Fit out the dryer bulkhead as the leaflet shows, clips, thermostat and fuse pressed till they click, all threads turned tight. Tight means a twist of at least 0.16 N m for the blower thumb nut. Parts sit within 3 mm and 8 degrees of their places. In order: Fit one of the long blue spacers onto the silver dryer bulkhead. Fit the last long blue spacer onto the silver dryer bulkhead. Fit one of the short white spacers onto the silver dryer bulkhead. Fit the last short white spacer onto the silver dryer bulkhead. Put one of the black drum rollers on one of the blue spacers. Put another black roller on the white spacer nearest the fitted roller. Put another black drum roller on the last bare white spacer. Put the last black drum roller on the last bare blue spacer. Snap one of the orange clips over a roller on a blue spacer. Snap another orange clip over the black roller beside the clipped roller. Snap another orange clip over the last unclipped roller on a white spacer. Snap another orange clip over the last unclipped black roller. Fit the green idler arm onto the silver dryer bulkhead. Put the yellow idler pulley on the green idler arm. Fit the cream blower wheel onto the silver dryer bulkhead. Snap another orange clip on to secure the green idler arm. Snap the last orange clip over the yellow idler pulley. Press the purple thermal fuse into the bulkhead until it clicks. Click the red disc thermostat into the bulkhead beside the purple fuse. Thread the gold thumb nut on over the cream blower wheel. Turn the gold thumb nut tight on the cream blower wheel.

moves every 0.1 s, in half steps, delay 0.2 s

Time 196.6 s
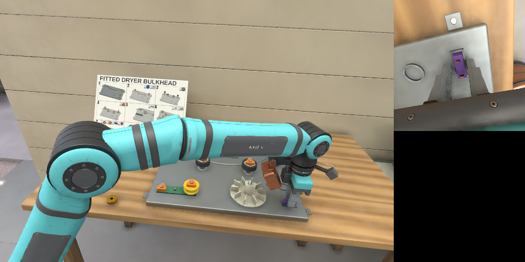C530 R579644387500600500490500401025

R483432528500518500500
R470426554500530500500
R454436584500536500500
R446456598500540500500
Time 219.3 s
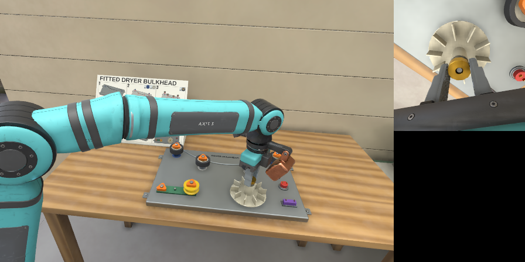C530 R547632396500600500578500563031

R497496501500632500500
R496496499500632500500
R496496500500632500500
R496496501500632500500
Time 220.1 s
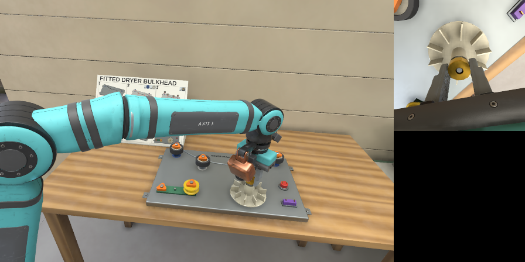C530 R547632396500600500565500424031

hold
hold
R497496500500500500515
hold
hold
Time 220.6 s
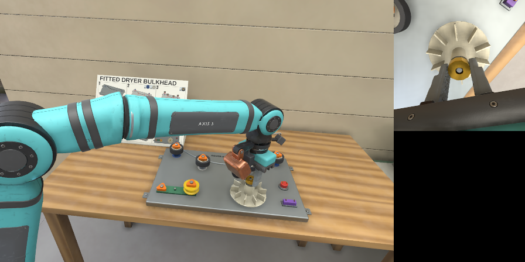C530 R547632396500600500560500420031

hold
R498496499500476500500
R498496499500434500500
R498494499500394500500
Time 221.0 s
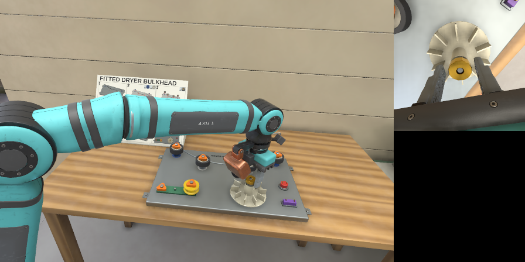C530 R547632397500600500561500421046

R499494499500374500500
R497494499500370500500
R497496499500368500500
R496496499500368500500
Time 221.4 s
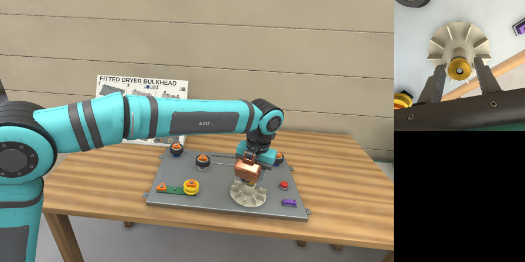C530 R547632396500600500596500471046

R496496498500368500500
R498496500500370498500
R498496499501370498500
R498496499501370498500
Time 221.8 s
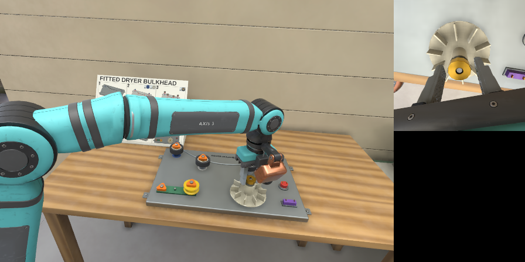C530 R547632396500600500587501549046

R497496500500370500500
R497496499500370500500
R497496499500370500500
R498496498500368500500
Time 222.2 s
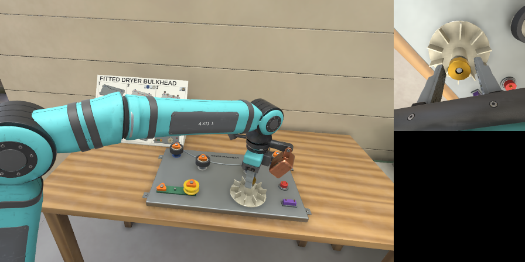C530 R547632396500600500525500597046

R498496498500368500500
R498496500500370500500
R498496499500370500500
R497496500500370500500
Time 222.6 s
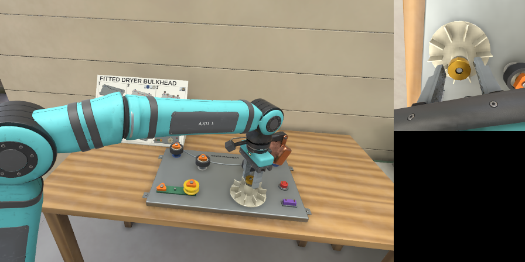C530 R547632396500600500447500585046

R497496500500370500500
R497496499500370500500
R497494499500370500500
R498496498500368500500
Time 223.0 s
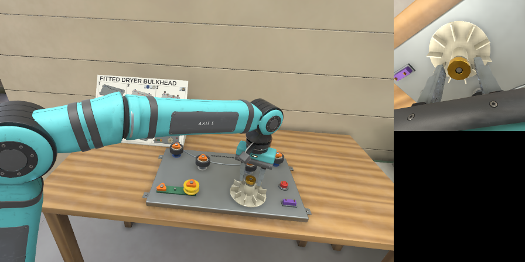C530 R547632397500600500402500522046

R498496500500368500500
R498496499500370500500
R498496499500370500500
R498496499500394500500
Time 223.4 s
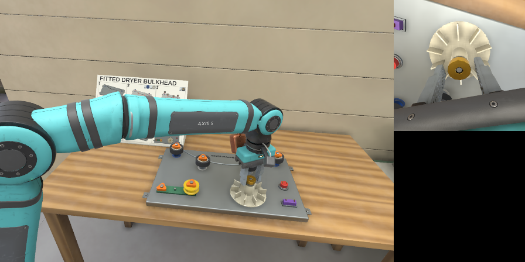C530 R547632396501600500417500444046

R497496500498436501500
hold
hold
R497496499500500500500
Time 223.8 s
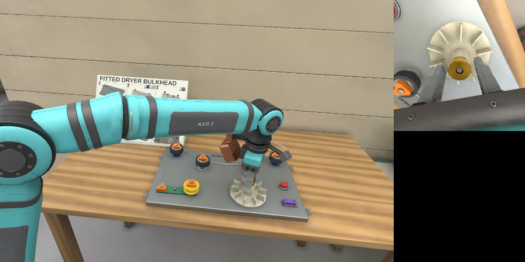C530 R547632396500600500461500408046

hold
hold
R497496499500500500460
R497496499500500500460
R497496499502500499467
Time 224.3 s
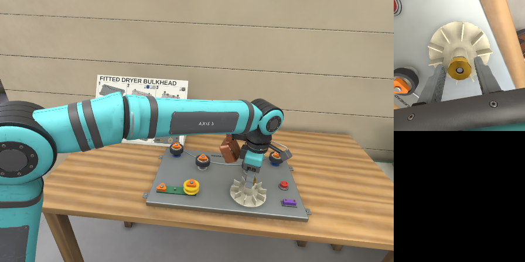C530 R547632396500600500462500408033

hold
R497496499500524500500
R497496499500568500500
R498496501500606500500
R497496499500626500500
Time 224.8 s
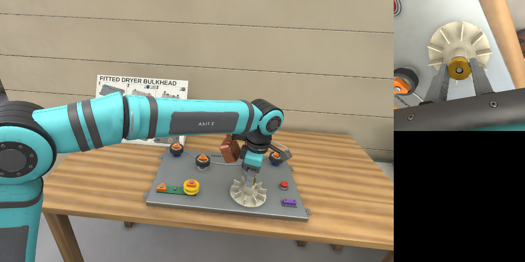C530 R547632396500600500455500411032

R497496500501630499500
R498496499501630498500
R498496499500630500500
R498496500500630500500
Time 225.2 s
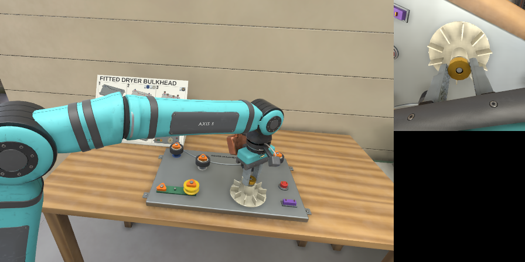C530 R547632396500600500403500476032

R498496500500632500500
R498496500500632500500
R497496499499632498500
R497496499500630500500
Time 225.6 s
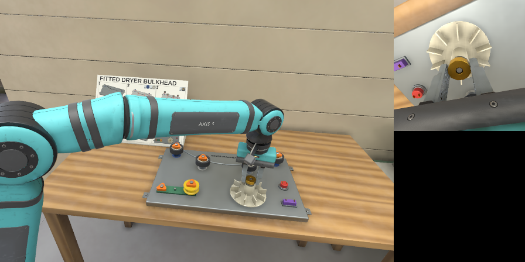C530 R547632396500600500410500544032

R497496500500630500500
R497496501500630500500
R496496498500630500500
R496496499500630500500
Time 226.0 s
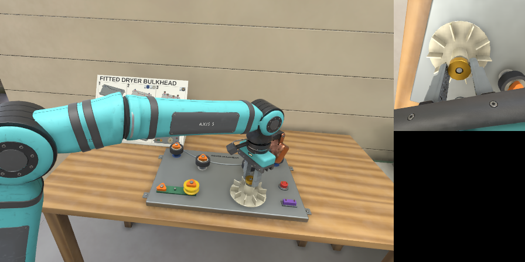C530 R547632396500600500470500595032

R496496500500632500500
R496496501500632500500
R496496500500632500500
R497496499500630500500
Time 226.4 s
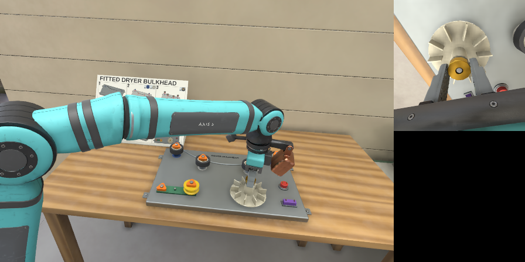C530 R547632396500600500548500588032

R497496500500630500500
R497496501500630500500
R497496501500630500500
R498496502500632500500
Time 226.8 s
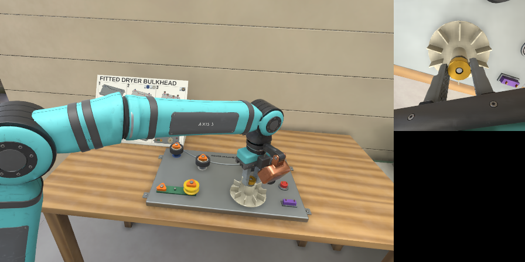C530 R547632396500600500596500527032

R498496500500632500500
R498496500500632500500
R498496501500606500500
R497496500500564500500
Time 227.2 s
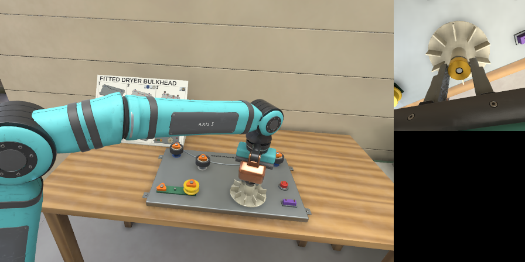C530 R547632396500600500586500448032

hold
hold
hold
R497496500500500500513
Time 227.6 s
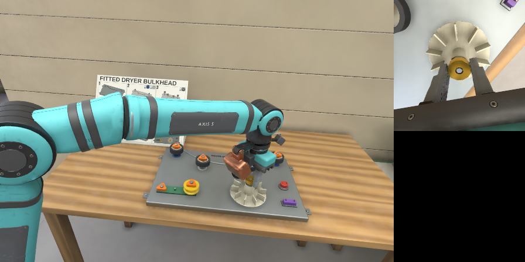C530 R547632396500600500560500420032

hold
hold
hold
R498494499500492500500
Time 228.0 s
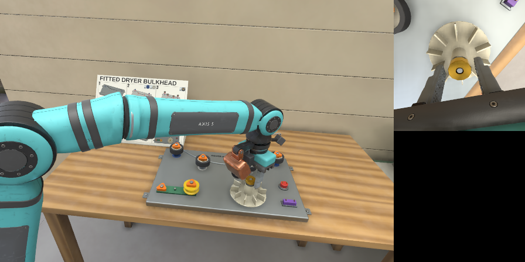C530 R547632397500600500560500420045

R498494499500454500500
R498496499500412500500
R497496500500380500500
R497496500500372500500
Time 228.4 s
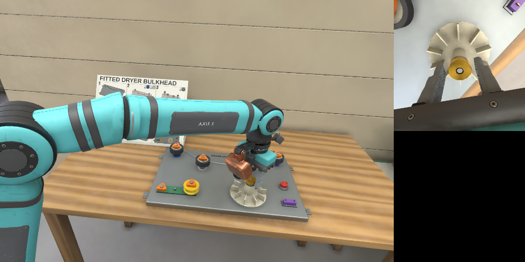C530 R547632396500600500577500436045

R497496499500370500500
R498496499500370500500
R498496498500368500500
R498496500500368498500
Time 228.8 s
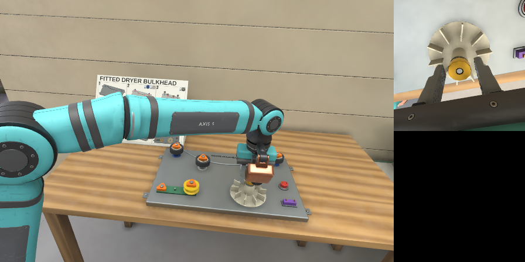C530 R547632396500600500599501510045

R498496499501370498500
R497496498501370498500
R496496499500370500500
R497496500500368500500
